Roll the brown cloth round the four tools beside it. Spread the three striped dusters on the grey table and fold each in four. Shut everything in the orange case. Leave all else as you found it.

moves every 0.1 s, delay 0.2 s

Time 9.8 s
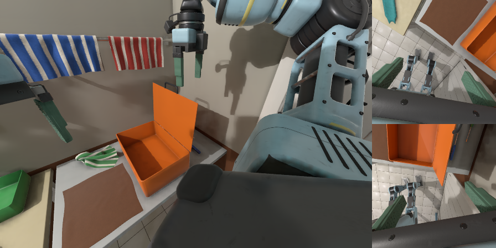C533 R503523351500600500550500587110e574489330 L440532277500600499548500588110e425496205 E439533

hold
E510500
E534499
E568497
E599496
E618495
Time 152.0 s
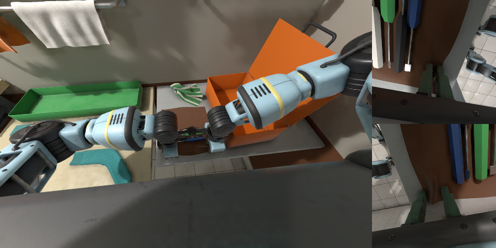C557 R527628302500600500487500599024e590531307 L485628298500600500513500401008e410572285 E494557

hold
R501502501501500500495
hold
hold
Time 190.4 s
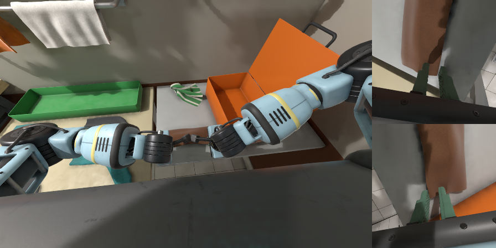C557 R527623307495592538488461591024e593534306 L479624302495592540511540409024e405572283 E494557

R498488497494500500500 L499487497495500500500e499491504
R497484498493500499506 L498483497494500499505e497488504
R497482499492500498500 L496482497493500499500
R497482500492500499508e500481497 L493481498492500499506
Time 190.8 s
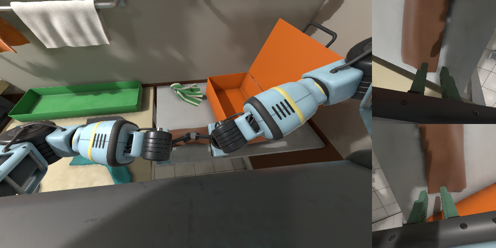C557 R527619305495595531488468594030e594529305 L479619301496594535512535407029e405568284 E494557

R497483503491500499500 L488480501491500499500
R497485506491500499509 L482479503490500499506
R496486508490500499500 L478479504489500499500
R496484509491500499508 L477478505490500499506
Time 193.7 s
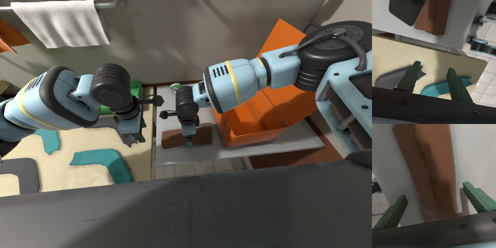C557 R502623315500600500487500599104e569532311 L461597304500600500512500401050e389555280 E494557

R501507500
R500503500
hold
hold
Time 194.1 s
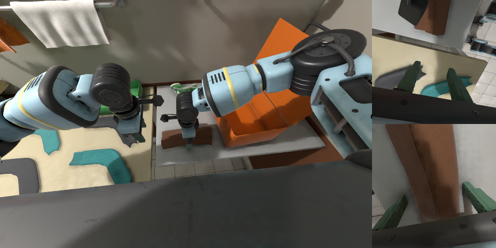C557 R502627315500600500487500599104e569534311 L461597304500600501512501401050e389555280 E494557

hold
R500500500500500500495
hold
R500500500500500500495
R500500500500500500495
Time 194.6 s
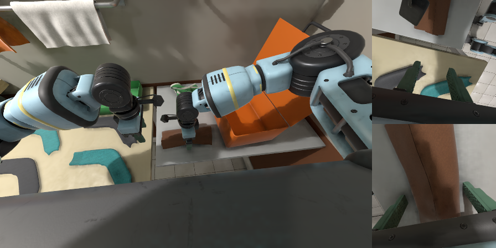C557 R502627315500600500487500599099e569534311 L461597304500600501512501401050e389555280 E494557

R500500500500500500495
hold
R500500500500500500495
hold
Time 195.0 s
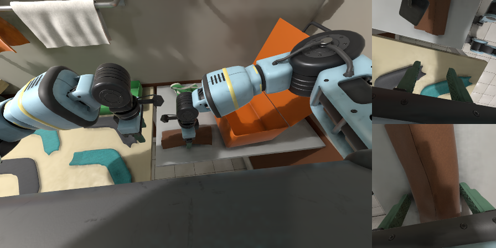C557 R502627315500600500487500599092e569534311 L461597304500600501512501401050e389555280 E494557

R500500500500500500495
hold
R500500500500500500497
hold
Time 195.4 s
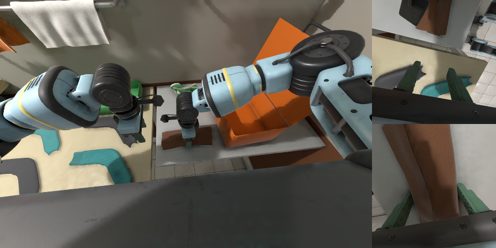C557 R502627315500600500487500599082e569534311 L461597304500600501512501401050e389555280 E494557

hold
hold
R500500500500500500495
hold
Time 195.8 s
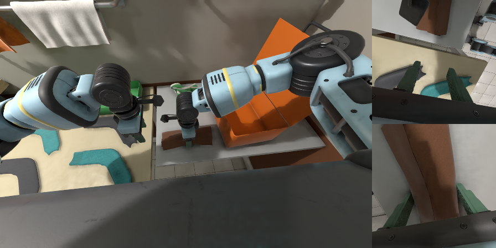C557 R502627315500600500487500599079e569534311 L461597304500600501512501401050e389555280 E494557

R500500500500500500495
hold
hold
hold
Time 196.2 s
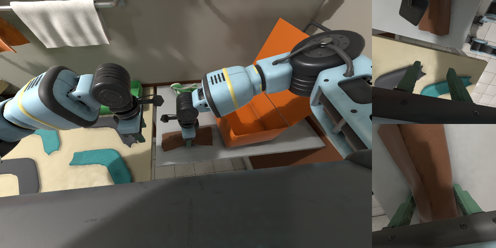C557 R502627315500600500487500599069e569534311 L461597304500600501512501401050e389555280 E494557

R500500500500500500495
hold
R500500500500500500495
hold
hold
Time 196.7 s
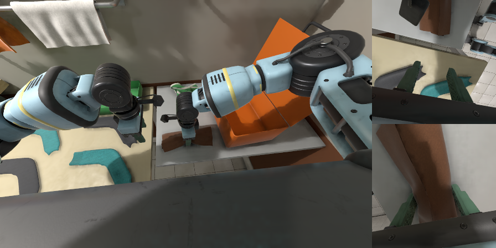C557 R502627315500600500487500599060e569534311 L461597304500600501512501401050e389555280 E494557

hold
R500500500500500500495
hold
R500500500500500500495
hold
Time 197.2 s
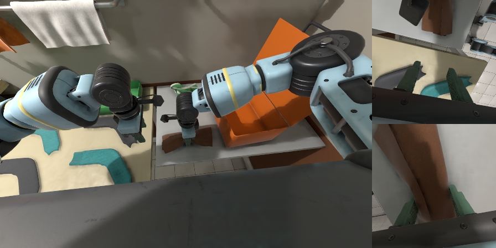C557 R502627315500600500487500599055e569534311 L461597304500600501512501401050e389555280 E494557

hold
hold
R500500500500500500495
hold
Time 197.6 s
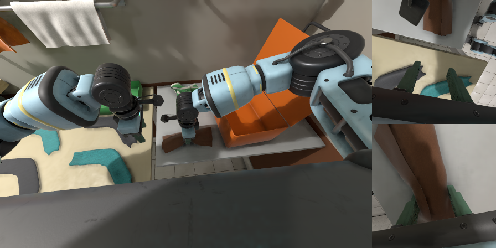C557 R502627315500600500487500599050e569534311 L461597304500600501512501401050e389555280 E494557

R500500500500500500495
hold
hold
hold
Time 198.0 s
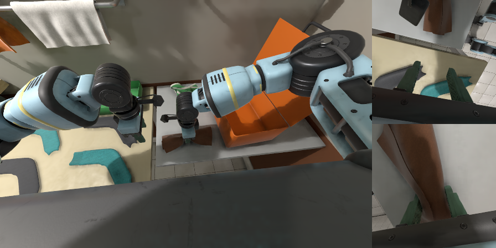C557 R502627315500600500487500599041e569534311 L461597304500600501512501401050e389555280 E494557

R500500500500500500495
hold
R500500500500500500495
hold
R500500500500500500495
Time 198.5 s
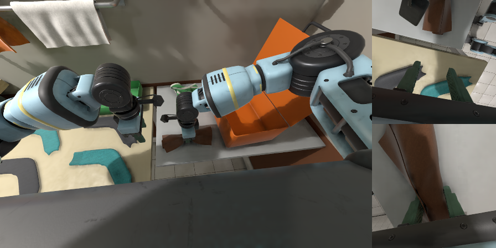C557 R502627315500600500487500599034e569534311 L461597304500600501512501401050e389555280 E494557

hold
R500501500500500500495
hold
hold
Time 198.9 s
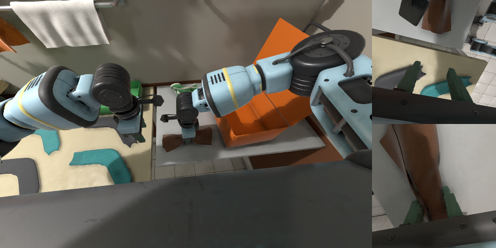C557 R502627315500600500487500599033e569534311 L461597304500600501512501401050e389555280 E494557

hold
hold
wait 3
R500499501502500500500
R500498502503500500500
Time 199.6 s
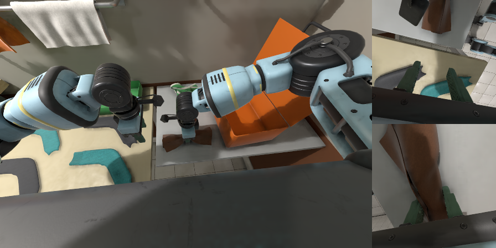C557 R502627315500600500487500599033e569534311 L461597304500600501512501401050e389555280 E494557

R500495503505499501500
R499493504507499501505
R499491506509500501505
R499491506510500502505
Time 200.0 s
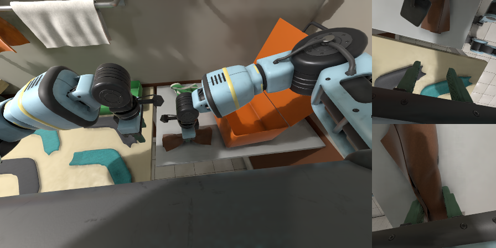C557 R502625316499600506486494599031e569532311 L461597304500600500512501401050e389555280 E494557

R499491506510500502505
R500492505509500501505
R500494504506500500505
R499496502504500500505
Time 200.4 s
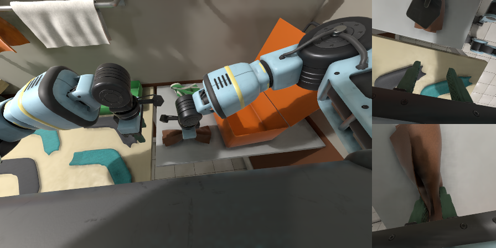C557 R502622318497598520487480597019e569528311 L461597304500600501512501401050e389555280 E494557

R500498501502500500505
R500500500501500500505
R500500500500500500505
R500500500500500500505
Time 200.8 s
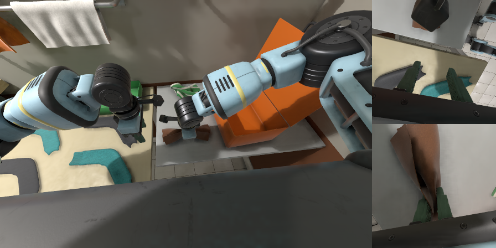C557 R502620319497597525487475596011e569528310 L461597304500600501512501401050e389555280 E494557

R500500500500500500505
hold
hold
hold
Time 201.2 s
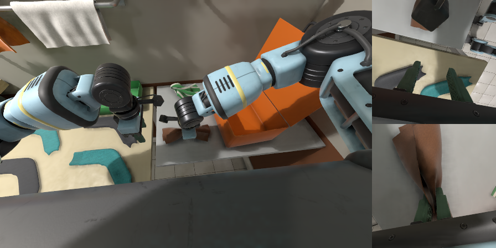C557 R502620319497597525487475596010e569528310 L461597304500600501512501401050e389555280 E494557

hold
hold
hold
R500499501502500501500
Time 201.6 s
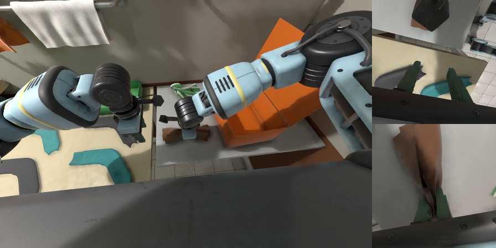C557 R502620319497597525487475596010e569528310 L461597304500600501512501401050e389555280 E494557

R500499502505500501500e498497500
R500500503509500501500
R499499503512501501500
R499498504514501502500
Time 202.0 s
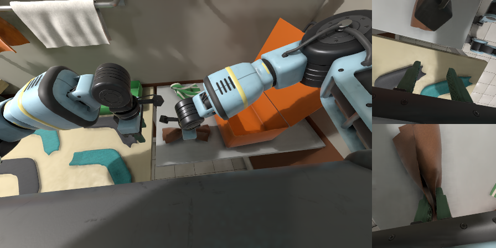C557 R502620319496596529487470595010e568527310 L461596304500600500512500401050e389555279 E494557

R499498504514500502500
R499498504515500502500
R499498504515500502500
R498498504515500503500
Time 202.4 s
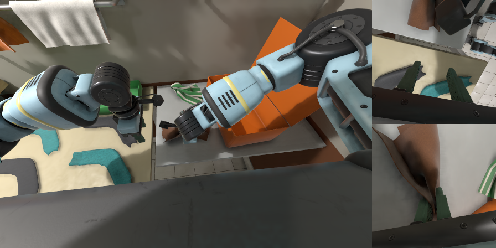C557 R502619321494588548488452587010e565528310 L461596304500600501512501401050e389555279 E494557

R499498504515500503500
R499498504516500502505e487507500
R499498504516500502500e485510499
R499498505515501502505e493518500
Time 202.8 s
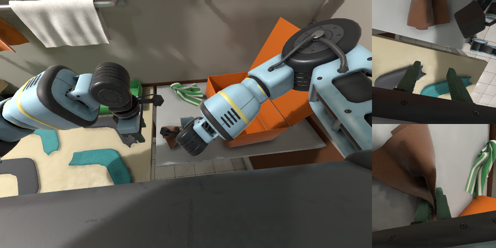C557 R501619322491575566491433574010e561532311 L461596304500600500512500401050e389554279 E494557

R500499504515501502505e497525500
R500498504515500502500e494521499
R500498504515500502500
R499498503514500502500
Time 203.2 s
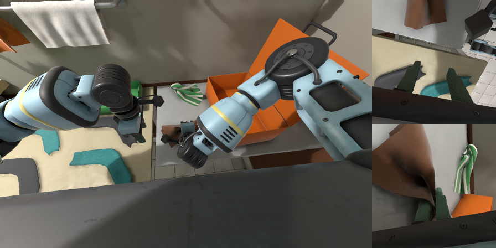C557 R501619325489558581493418557008e558541311 L461597304500600500512500401050e389555280 E494557

R499498502513500502500
R500498502510500501500
R500499501507500500500e499510499
R500499501
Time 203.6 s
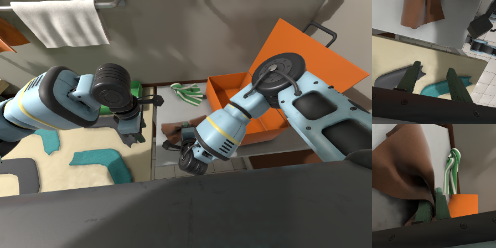C557 R501618326488540591495408540008e554546310 L461597304500600501512501401050e389555280 E494557

hold
hold
hold
hold
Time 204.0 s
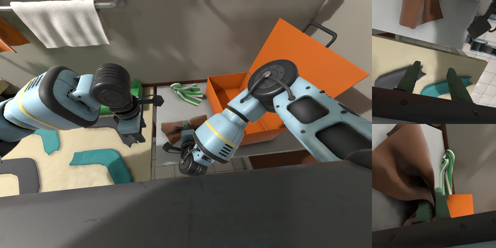C557 R501618327488536592495407536008e554548310 L461597304500600501512501401050e389555280 E494557

hold
hold
hold
hold
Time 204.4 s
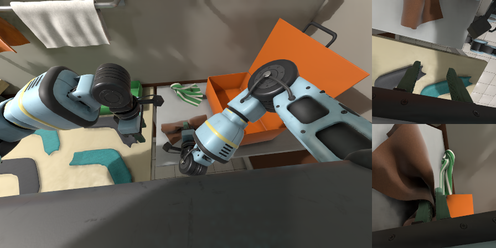C557 R501618327488536592495407536008e554548310 L461597304500600501512501401050e389555280 E494557

hold
hold
hold
hold
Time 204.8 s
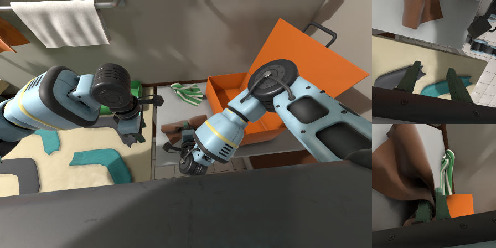C557 R501618327488536592495407536008e554548310 L461597304500600501512501401050e389555280 E494557

hold
hold
hold
hold
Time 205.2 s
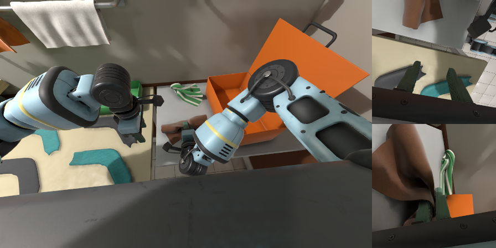C557 R501618327488536592495407536008e554548310 L461597304500600501512501401050e389555280 E494557

R500498500499500500500
R500496501498500500500
R501493501496500500500
R501490501494500499500
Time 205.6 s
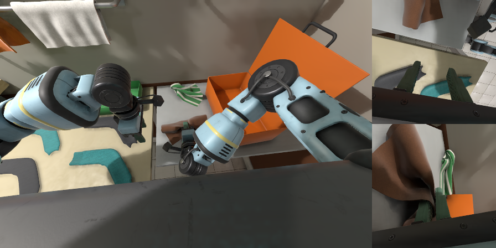C557 R501617327488537592495407537008e555547310 L461597304500600501512501401050e389555280 E494557

R500487502493500499500
R500487502493500499500
R500487501493500499500
R501487501493500499500
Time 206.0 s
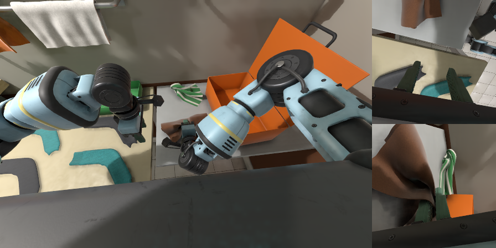C557 R501613327488546588494411545008e560540311 L461597304500600501512501401050e389555280 E494557

R501487502493501499500e510481501
R501485502493501499500e509481500
R501483501493503500500e508484499
R502482502493504500500e509484499
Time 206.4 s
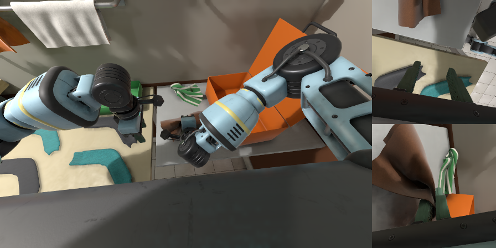C557 R501607328490555583493416555008e564533311 L461597304500600500512500401050e389555279 E494557

R502480503494505500500e506484498
R502479502494506500500e505484498
R502477503495507500500
R503479502494507500500
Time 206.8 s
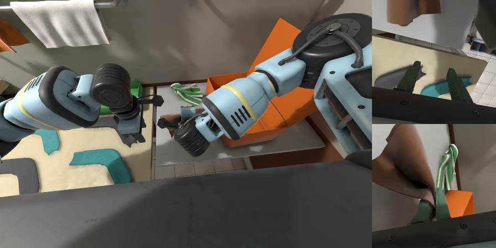C557 R502599329495563578497422563008e567526310 L461597304500600501512501401050e389555280 E494557

R502477503494507500500
R502478502495506500500
R502478502495506500500
R503478502494507500500e504484497
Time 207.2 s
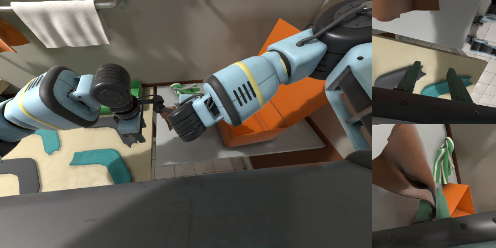C557 R503590330502569572504428569008e569521309 L461597304500600501512501401050e389555280 E494557

R502479502495507500500
R501481502495506500500
R501486501496504500500
R501491501
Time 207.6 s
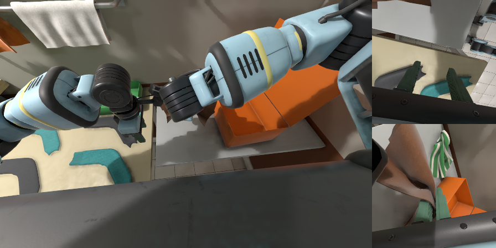C557 R504580331509575566511433574008e570515308 L461597304500600500512501401050e389555280 E494557

R501495500500501500500
R501498500500501500500
hold
hold
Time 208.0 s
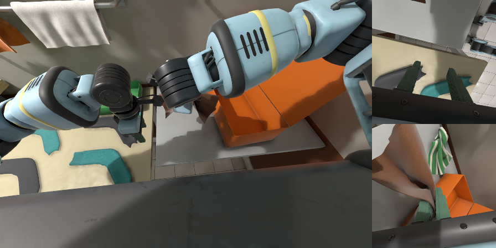C557 R504577331511576564513435575008e570514308 L461597304500600501512501401050e389555280 E494557

hold
hold
hold
hold
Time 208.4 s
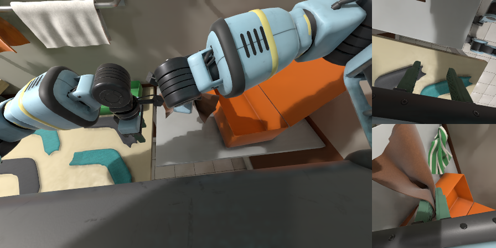C557 R504577331511576564513436575008e570514308 L461597304500600501512501401050e389555280 E494557

hold
B500500498
B500500496
B500499493
B499499491
B499499489
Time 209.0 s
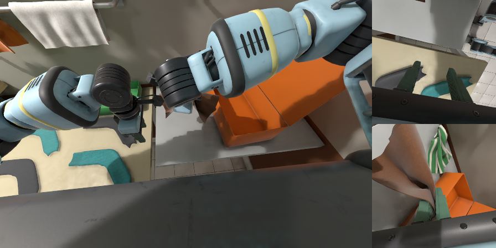C557 R504577331511576564513435575008e571514308 L461597304500600501512501401050e390555280 E494557

B499499487
B500499485
B500499484
B499499484
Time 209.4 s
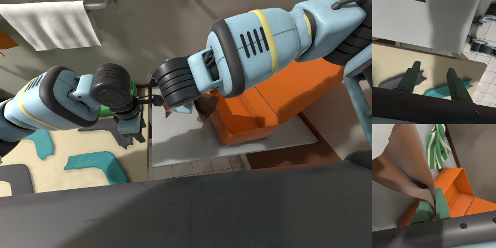C557 R504577331511576564513435575008e571514308 L461597304500600501512501401050e389555280 E494557

B499498484
B499498483
B499499483
B499499485
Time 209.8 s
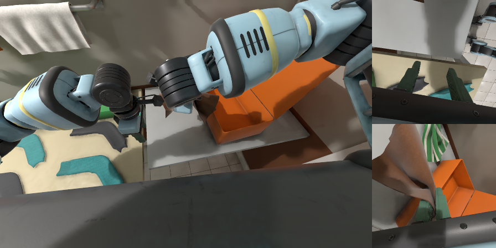C557 R504577331511576564513435575008e570514308 L461597304500600501512501401050e389555280 E494557

B500499486
B500499488
B500499489
B499499492
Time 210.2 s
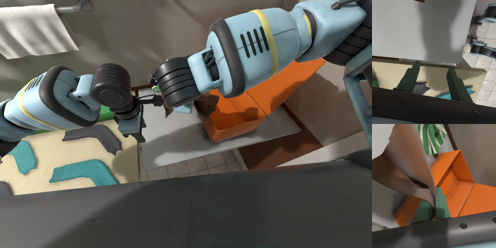C557 R504577331511576564513435575008e570514308 L461597304500600501512501401050e389555280 E494557

B499500494
hold
B500500498
B500499497
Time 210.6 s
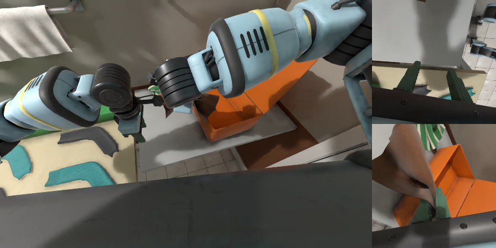C557 R504577331511576564513435575008e570514308 L461597304500600501512501401050e389555280 E494557

B500499494
B500499490
B500499487
B499499485
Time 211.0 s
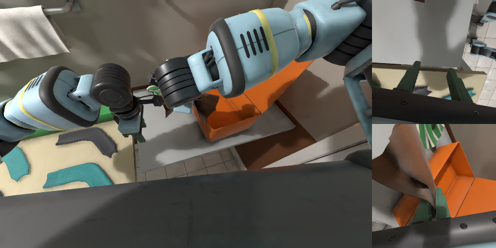C557 R504577331511576564513435575008e570514308 L461597304500600501512501401050e389555280 E494557

B499499485
B499499484
B499499485
L500500500 B500499487
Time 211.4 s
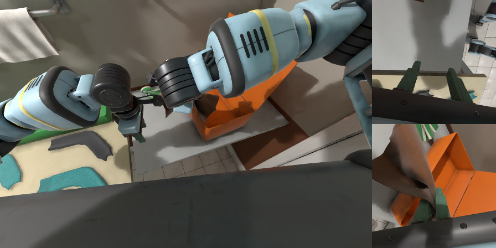C557 R504577331511576564513435575008e570514308 L461597304500600501512501401050e389555280 E494557

B500499490
B500499493
hold
hold
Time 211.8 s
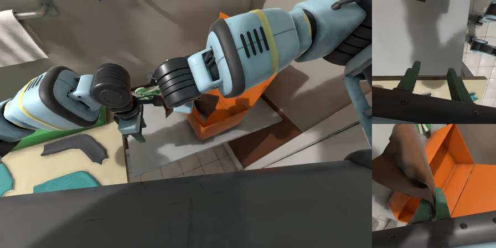C557 R504577331511576564513436575008e570514308 L461597304500600500512500401050e389555279 E494557

hold
hold
hold
hold
hold
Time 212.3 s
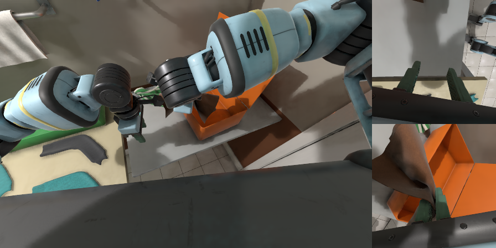C557 R504577331511576564513436575008e570514308 L461597304500600501512501401050e389555280 E494557

R501500502500502500500
R503500505500504501500
R506500509499508502500
R508499512499511502500
R509500514499513502500
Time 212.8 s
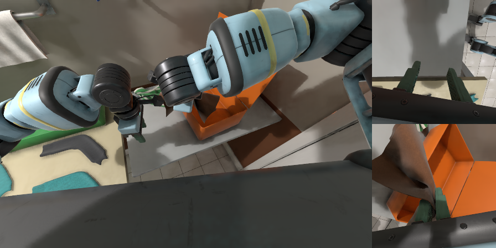C557 R505577333514577562519436575008e571515308 L461597304500600501512501401050e389555280 E494557

R509500515499513503505
R509500515500513503500
R509500514500514502500
R509500514499514502500
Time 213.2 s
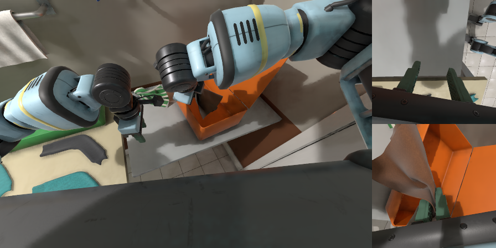C557 R509577340523578558535438570008e571517308 L461597304500600501512501401050e389555280 E494557

R509499515499513503500
R509500515499513503500e500500500
R509500514499514502500
R509499514499514502500
